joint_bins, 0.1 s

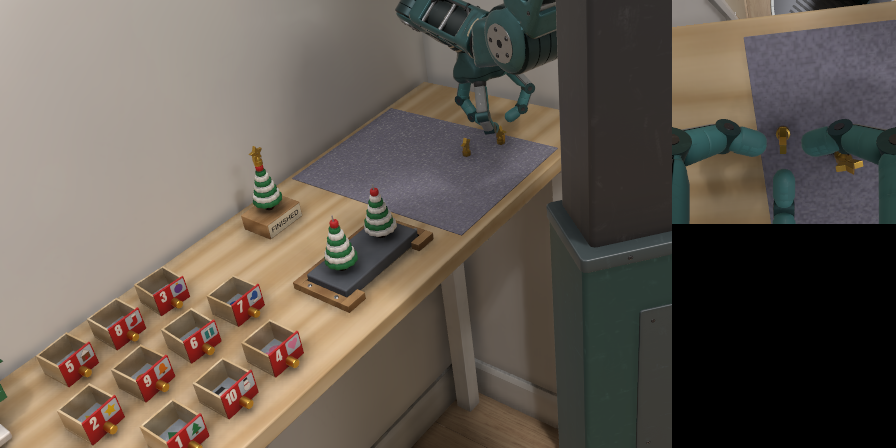R joints -20 17 74 -44 -109 -86, 422 42 882, -16 -11 -98, -9 99 -10, 32, tips 0 -24 136, 21 12 136, -21 12 137. Torso joints 813. Base. Camera -827 353 1592, 83 -1 -55, -13 -98 -17

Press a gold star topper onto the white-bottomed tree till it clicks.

128 129 121 129 132 132 55 128 128 128 128 128 128 128 128 128 128 128 128 128
